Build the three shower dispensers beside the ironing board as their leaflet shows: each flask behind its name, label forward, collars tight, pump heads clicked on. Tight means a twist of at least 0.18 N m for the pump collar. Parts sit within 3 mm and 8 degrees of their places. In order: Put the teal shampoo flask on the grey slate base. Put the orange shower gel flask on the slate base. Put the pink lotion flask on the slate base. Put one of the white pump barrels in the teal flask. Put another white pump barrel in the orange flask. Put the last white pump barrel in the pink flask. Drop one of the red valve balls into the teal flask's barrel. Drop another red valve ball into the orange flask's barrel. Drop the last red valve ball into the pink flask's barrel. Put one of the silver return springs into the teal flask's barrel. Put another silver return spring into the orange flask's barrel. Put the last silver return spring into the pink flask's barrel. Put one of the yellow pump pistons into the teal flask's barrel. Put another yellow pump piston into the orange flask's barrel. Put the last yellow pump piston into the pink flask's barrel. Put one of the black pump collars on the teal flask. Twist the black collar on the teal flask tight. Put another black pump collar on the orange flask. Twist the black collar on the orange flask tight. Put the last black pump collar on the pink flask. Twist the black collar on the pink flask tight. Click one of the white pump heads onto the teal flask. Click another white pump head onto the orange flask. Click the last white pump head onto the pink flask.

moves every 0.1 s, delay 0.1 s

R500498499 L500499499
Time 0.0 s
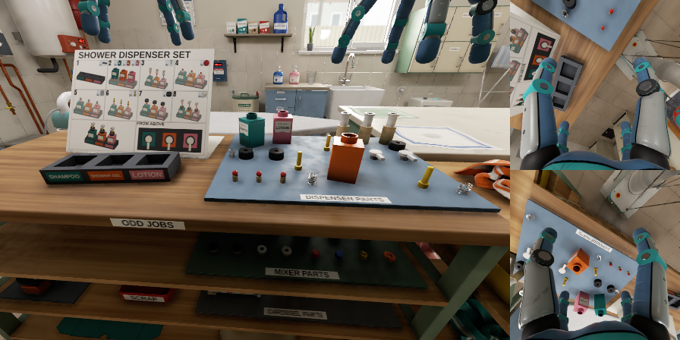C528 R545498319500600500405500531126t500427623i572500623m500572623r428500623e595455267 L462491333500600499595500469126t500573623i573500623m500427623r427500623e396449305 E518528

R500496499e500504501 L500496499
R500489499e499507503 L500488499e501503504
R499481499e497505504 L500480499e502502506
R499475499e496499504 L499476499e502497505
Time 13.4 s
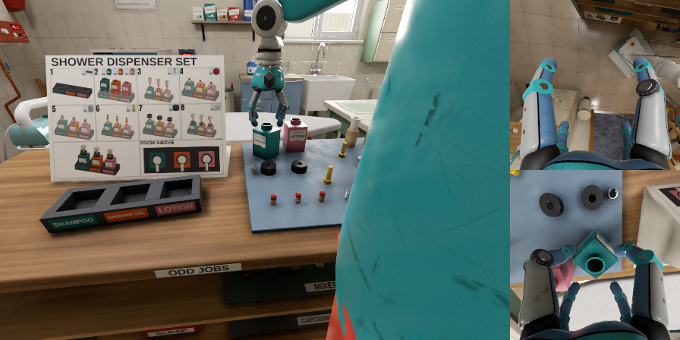C531 R509544383500600500431500573074t500456623i543500623m500543623r457500623e570462355 L387490213501600500553500585126t500573623i573500623m500427623r427500623e396459145 E442531

R501518500e493505503
R500513499
R500507499
hold
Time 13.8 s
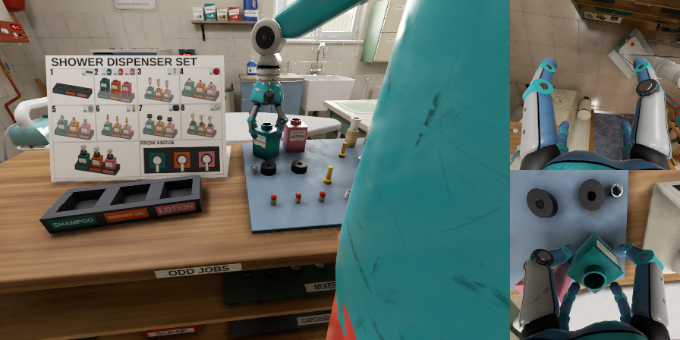C531 R509550382500600500431500572074t500456623i543500623m500543623r457500623e568464355 L387490214501600500553500585126t500573623i573500623m500427623r427500623e396459145 E442531

R501499500
R501498500
hold
hold
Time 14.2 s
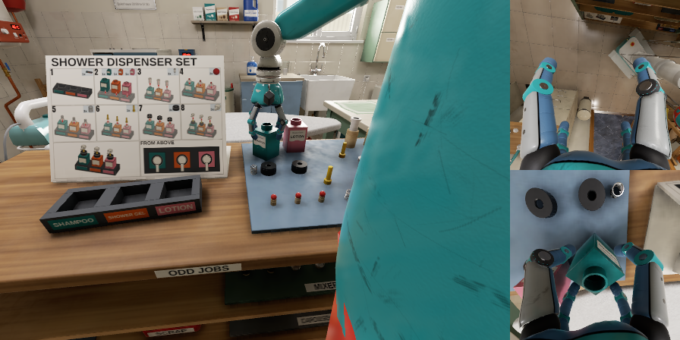C531 R509550383500600500431500572074t500456623i543500623m500543623r457500623e568464355 L387490213501600500553500585126t500573623i573500623m500427623r427500623e396459145 E442531

Rt500505500i495500500m500495500r505500500
hold
R500498500t500505500i495500500m500495500r505500500
Rt500505500i495500500m500495500r505500500
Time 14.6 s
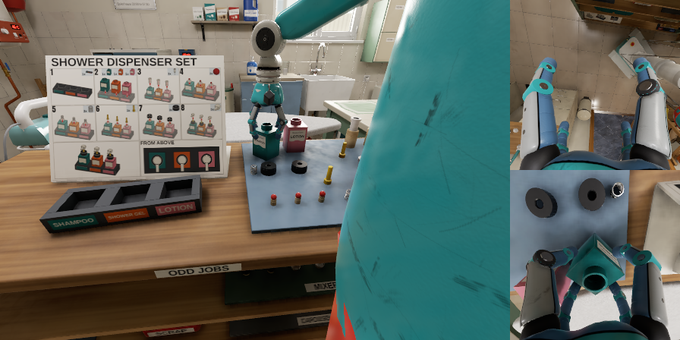C531 R509550383500600500431500572065t500461623i539500623m500539623r461500623e568464355 L387490213501600500553500585126t500573623i573500623m500427623r427500623e396459145 E442531

Rt500505500i495500500m500495500r505500500
R501499500t500505500i495500500m500495500r505500500
Rt500505500i495500500m500495500r505500500
Rt500505500i495500500m500495500r505500500
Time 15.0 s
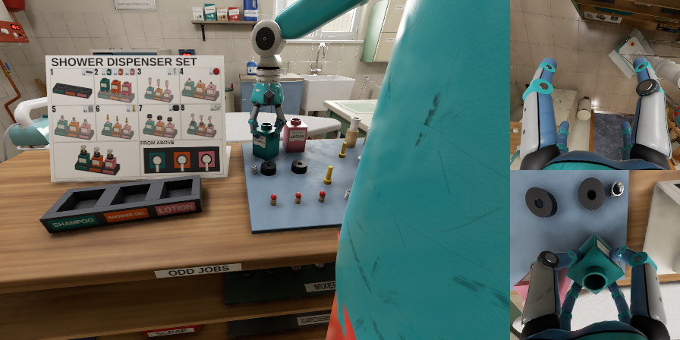C531 R509550383500600500431500572054t500466623i534500623m500534623r466500623e568464356 L387490213501600500553500585126t500573623i573500623m500427623r427500623e396459145 E442531

Rt500501500i499500500m500499500r505500500
Rt500504499i494500499m500494499r506500499
Rt500511496i484500495m500484495r515500495
Rt500518494i475500491m500475491r523500491
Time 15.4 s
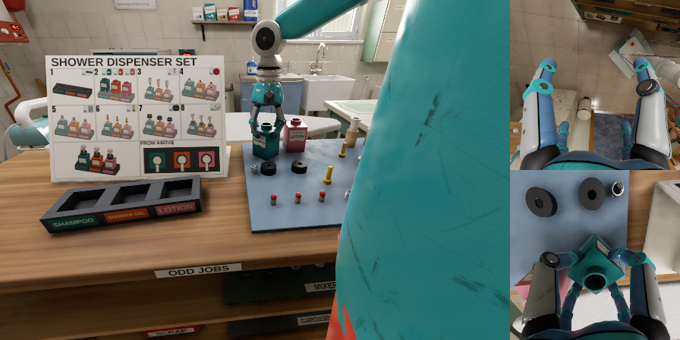C531 R509550383500600500431500572052t500468623i533500623m500533623r468500623e568464355 L387490213501600500553500585126t500573623i573500623m500427623r427500623e396459145 E442531

R500491499t500518494i474500490m500474490r525500490
R500477499t500518494m500475490
R501460500
R501446499
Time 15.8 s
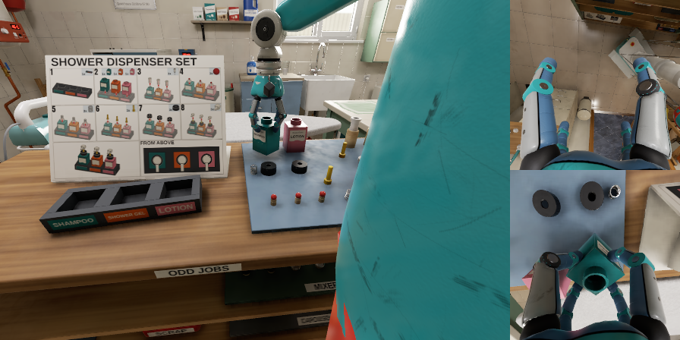C531 R509538383500600500431500572050t500468623i532500623m500532623r469500623e570461354 L387490213501600500553500585126t500573623i573500623m500427623r427500623e396459145 E442531

R501437498
R500433498
R494442487500498500500
R484460469500493500500
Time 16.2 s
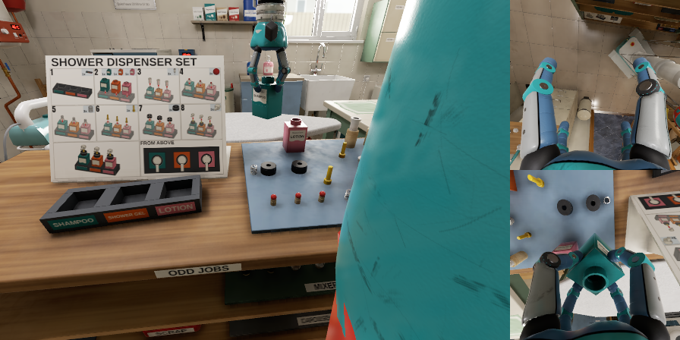C531 R508515381500600500430500571050t500468623i532500623m500532623r469500623e574453351 L387490213501600500553500585126t500573623i573500623m500427623r427500623e396459145 E442531

R474481455500489499500
R467500448500486499500
R463512448500484500500
R460517450500483501500e464512512
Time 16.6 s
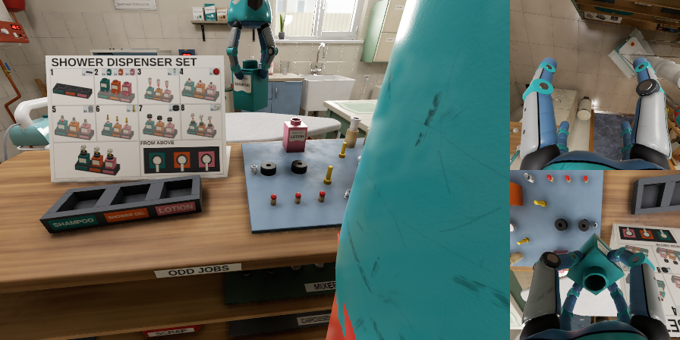C531 R494513360500600500417500556050t500468623i532500623m500532623r469500623e566455354 L387490213501600500553500585126t500573623i573500623m500427623r427500623e396459145 E442531

R456518453500481500500
R454517455499480500500
R451518459499480500500
R448518463500480500500
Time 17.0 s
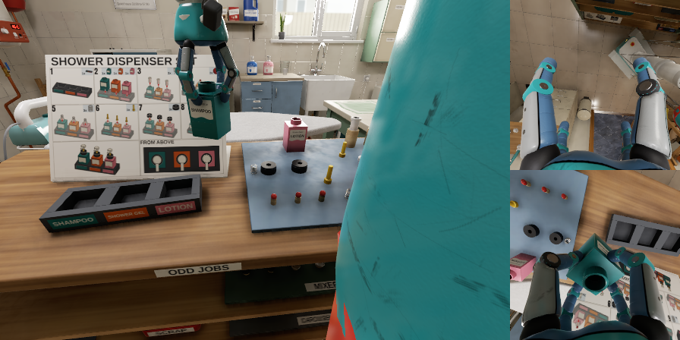C531 R474521340501600500404500529050t500468623i532500623m500532623r469500623e544463359 L387490213501600500553500585126t500573623i573500623m500427623r427500623e396459145 E442531

R445517468500481501500
R442516472500481501500
R441516477500481500500
R439516482500483500500
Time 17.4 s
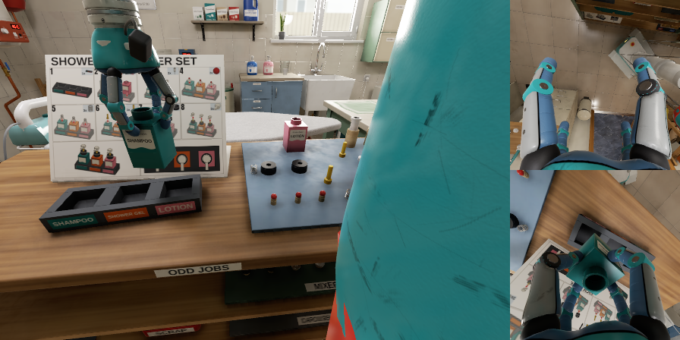C531 R449529328501600500400501501050t500468623i532500623m500532623r469500623e516472354 L387490213501600500553500585126t500573623i573500623m500427623r427500623e396459145 E442531

R439514486500485501500e446509472
R442514489500486501500
R452515493500490501500
R468517496500495501500
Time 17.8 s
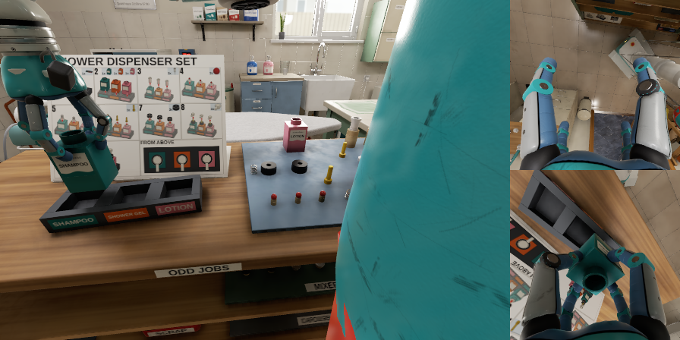C531 R424536323501600500402501481050t500468623i532500623m500532623r469500623e494476340 L387490213501600500553500585126t500573623i573500623m500427623r427500623e396459146 E442531

R483513499500498501500
R495506500
R500500500
hold
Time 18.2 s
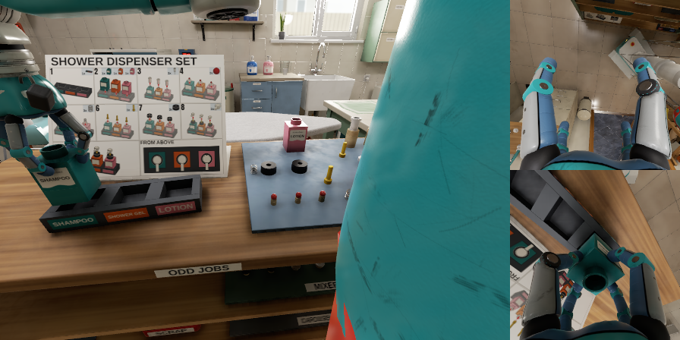C531 R420540322500600500402500479050t500468623i532500623m500532623r469500623e490479336 L387490213501600500553500585126t500573623i573500623m500427623r427500623e396459145 E442531

hold
R501499500502500503500
R503501499504499506500
R505503498505499507500
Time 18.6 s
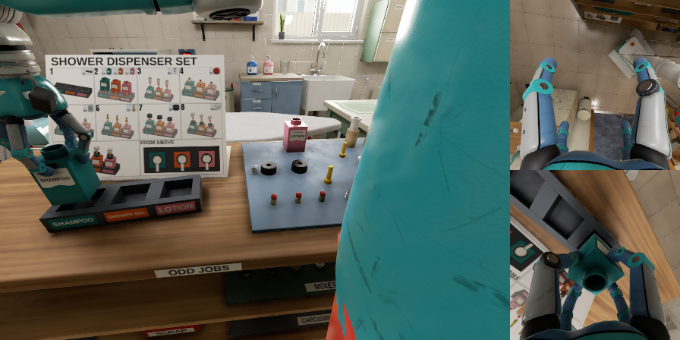C531 R420541322496600503402497478050t500468623i532500623m500532623r469500623e492479338 L387490213501600500553500585126t500573623i573500623m500427623r427500623e396459145 E442531

R505503498504500507500
R504503497503500506500
R504502498
R504501497
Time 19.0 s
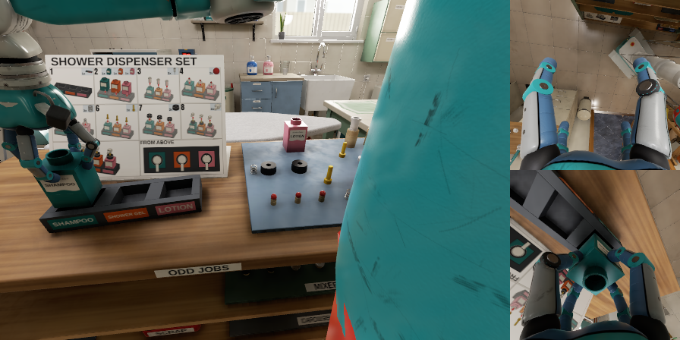C531 R421543322488599507403490478050t500468623i532500623m500532623r469500623e496480341 L387490213501600500553500585126t500573623i573500623m500427623r427500623e396459145 E442531

R504499497
R505499497
R503499499499500497500
R499500501497500494500
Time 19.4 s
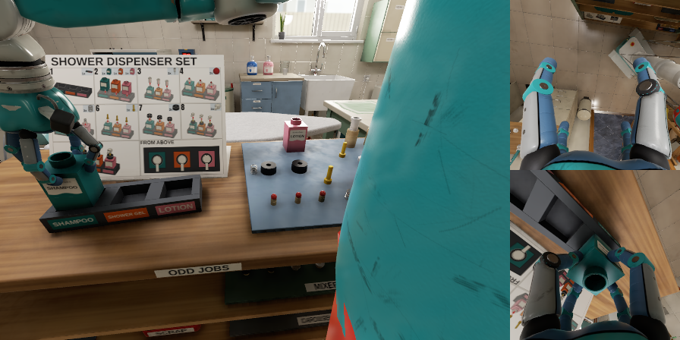C531 R422543321491599506403492478050t500468623i532500623m500532623r469500623e496480341 L387490214501600500553500585126t500573623i573500623m500427623r427500623e396459145 E442531

R496501502496500493500
R496501502496499494500
R497500502497499495500
R498501501498500496500
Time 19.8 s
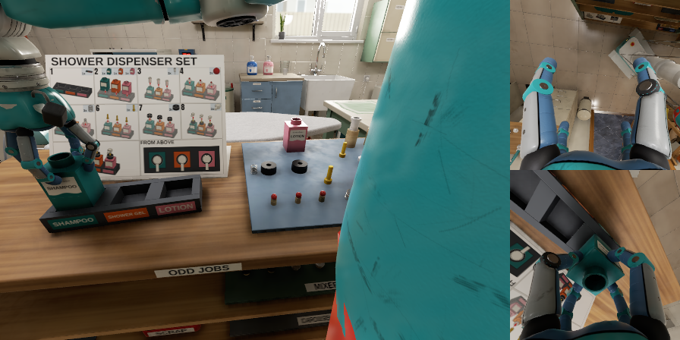C531 R421544322498600501403498478050t500468623i532500623m500532623r469500623e492481337 L387490214501600500553500585126t500573623i573500623m500427623r427500623e396459145 E442531

R498503501
R499504501499500499500
R500504500
R500504499
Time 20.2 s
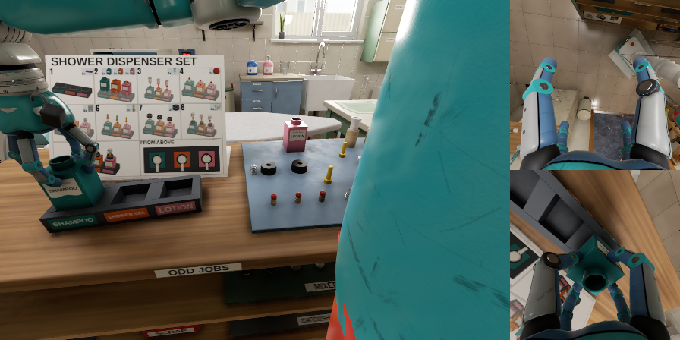C531 R420547323500600500402500478050t500468623i532500623m500532623r469500623e490482336 L387490213501600500553500585126t500573623i573500623m500427623r427500623e396459145 E442531

R500504499
R501504500
R501503500
R501503500
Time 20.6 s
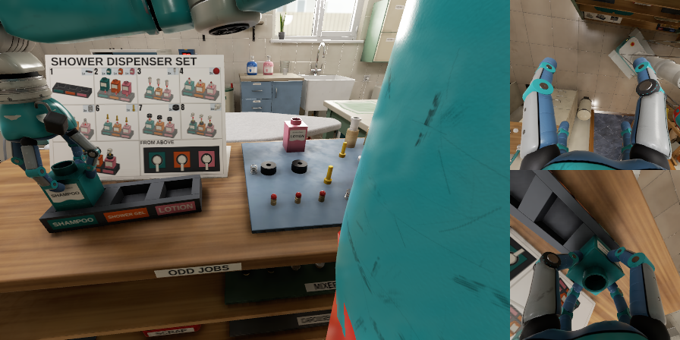C531 R420549323500600500402500478050t500468623i532500623m500532623r469500623e490483335 L387490213501600500553500585126t500573623i573500623m500427623r427500623e396459145 E442531

R501503499
R501503499
hold
hold
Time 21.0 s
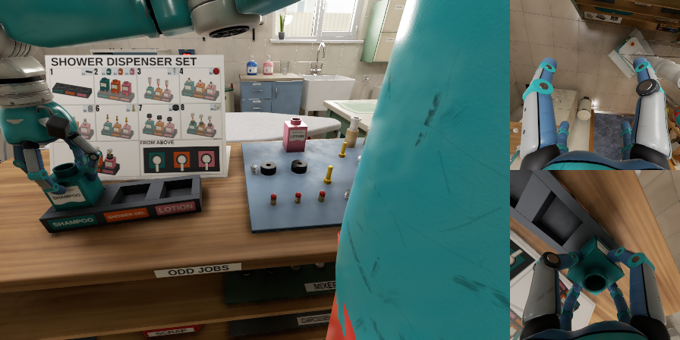C531 R419549323500600500402500478050t500468623i532500623m500532623r469500623e490484335 L387490213501600500553500585126t500573623i573500623m500427623r427500623e396459146 E442531

R501501499t500515495i479500492m501479492r521500492
Rt500506499i491500498m500491498r509500498
R501500500t500499500i501500500m500501500r499500500
R501497500t500498500i502500500m500502500r498500500
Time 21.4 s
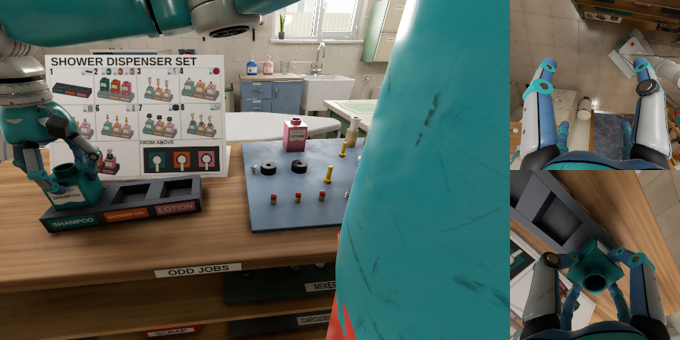C531 R420549323500600500402500478052t500467623i533500623m500533623r467500623e490484335 L387490213501600500553500585126t500573623i573500623m500427623r427500623e396459145 E442531

R501486499t500497500i503500500m500503500r497500500
R503472500t500497500i503500500m500503500r497500500e504484506
R512461502t500495500i505500500m500505500r495500500e512477514
R526460505e522478522
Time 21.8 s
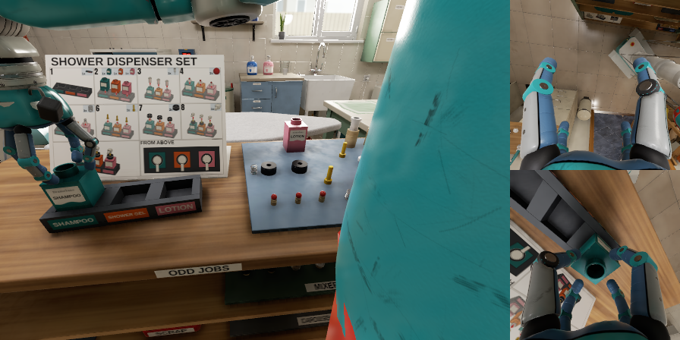C531 R423538323500600500402500478062t500462623i538500623m500537623r463500623e492478338 L387490213501600500553500585126t500573623i573500623m500427623r427500623e396459146 E442531

R542476509e537485530
R555495513500500500500r498500500
R562506514500500500500
R562506513
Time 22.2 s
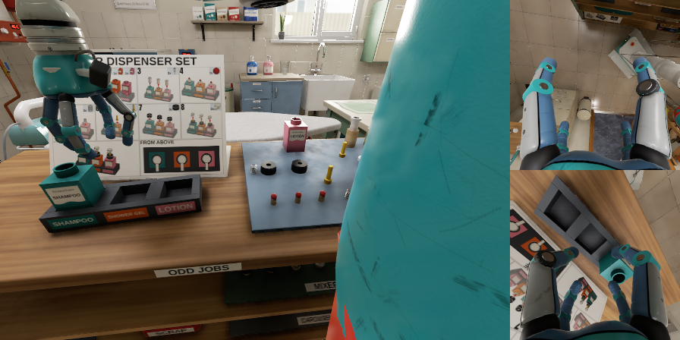C531 R446535329499600500402499478065t500461623i539500623m500539623r461500623e512474351 L387490213501600500553500585126t500573623i573500623m500427623r427500623e396459145 E442531

R561506513
R562504513
R562503513
R562502514
